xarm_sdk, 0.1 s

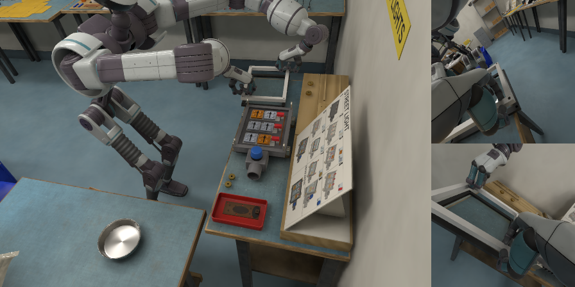R 543 220 848, 3 0 -100, 99 16 3, 2, tips 24 41 133, 27 72 136, 9 54 80. L 694 449 846, -2 -1 -100, 98 19 -3, 1, tips 25 -42 133, 28 -72 135, 9 -54 81. Base. Camera 995 -906 1769, -35 61 -71, 91 39 -12
right.set_servo_cartesian([543.1, 219.6, 847.5, 178.5, 0.2, 99.1])
right.set_gripper_position(13)
right.move_thumb(24.5, 40.8, 133.1)
right.move_index(26.9, 71.8, 135.5)
right.move_middle(8.6, 54.2, 80.3)
left.set_servo_cartesian([694.4, 448.5, 846.4, -178.5, 0.3, 100.8])
left.set_gripper_position(7)
left.move_thumb(25.0, -41.5, 132.9)
left.move_index(28.3, -72.3, 135.1)
left.move_middle(8.8, -53.6, 81.3)
base.move(0.0, 0.0, 0.0)

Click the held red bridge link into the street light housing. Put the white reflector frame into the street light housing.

right.set_servo_cartesian([541.8, 219.1, 898.3, 178.7, 0.2, 99.1])
right.set_gripper_position(3)
right.move_thumb(26.0, 54.9, 126.1)
right.move_index(29.9, 57.8, 127.4)
right.move_middle(8.6, 54.7, 79.5)
left.set_servo_cartesian([694.7, 447.0, 897.3, -178.7, 0.2, 100.7])
left.set_gripper_position(4)
left.move_thumb(26.1, -54.7, 126.3)
left.move_index(29.9, -59.2, 127.4)
left.move_middle(8.8, -54.7, 80.0)
base.move(-0.2, 0.0, 0.0)
